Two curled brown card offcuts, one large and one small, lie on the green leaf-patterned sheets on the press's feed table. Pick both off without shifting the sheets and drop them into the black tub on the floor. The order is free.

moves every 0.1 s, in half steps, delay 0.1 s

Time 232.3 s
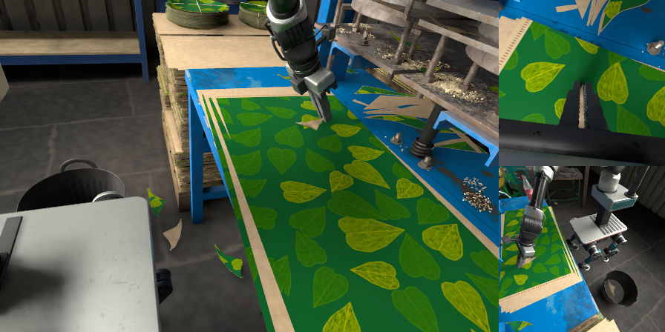C537 R562598442550582527547500412008e488486365

R500494500
R500488500
R502482501
R500482500
R500482500
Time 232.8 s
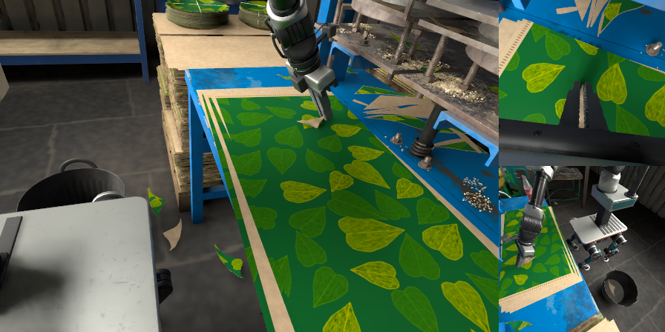C537 R562596442550582527547500412008e488484364

R500480500
R500480500
R500480500
R501474498
R501468498
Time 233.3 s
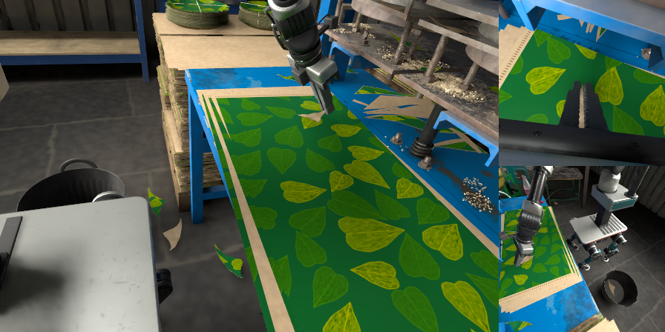C537 R562592442550582527547500412008e487481363

R500474500
hold
hold
hold
R500500500500500500496e496496509
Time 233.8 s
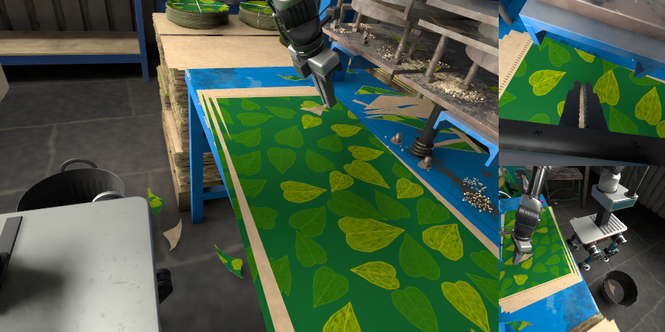C537 R562587442550582527547500412008e487479362

R500500500500500500497e486486520
Re479480532
Re474478537
Re474482537
Re475484535
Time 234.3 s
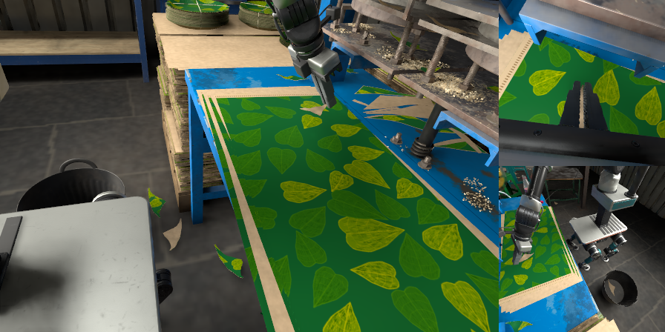C537 R562588442550582527547500412007e484476367

R483498499497496501500e477478527
R459494499497494503500e477466516
R427490497493490506500e472450507
R402488497492486507500e467438505
R384488495490482508500e461432504
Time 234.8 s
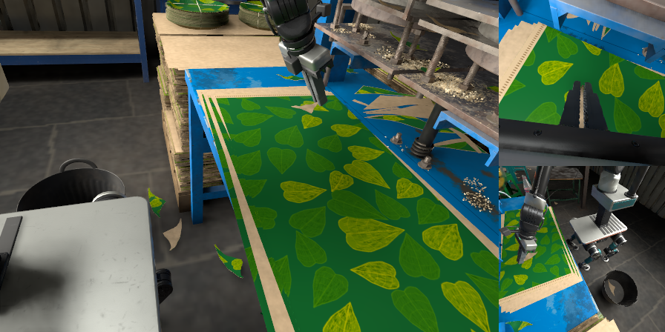C537 R553586442547584527551499414007e479469372

R370488495490480508500e458432505
R364490494489480510500e454436505
R360492497491480511500e453442507
R360496497491480511500e451448510
R360500497491480509500e449454514
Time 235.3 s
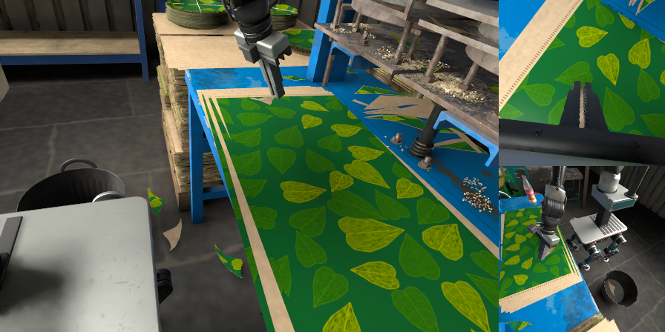C537 R524584441537589527564497423007e468454374

R359504499492480507500e445460519
R359508501492482507500e440468525
R360514502492482507500e434474533
R362518503492482507500e428480542
R363526505493482506500e417488550
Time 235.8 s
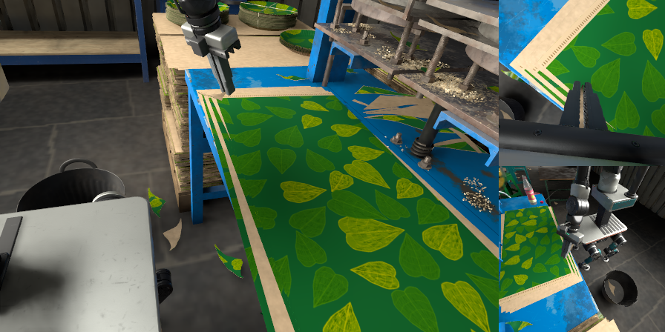C537 R493585441528592527575496434007e454445380

R364530508495484506500
R371534507496484505500e418504548
R380536506496486505500e460510530
R386542509498486504500e498520519
R384548513498486504500e515530520
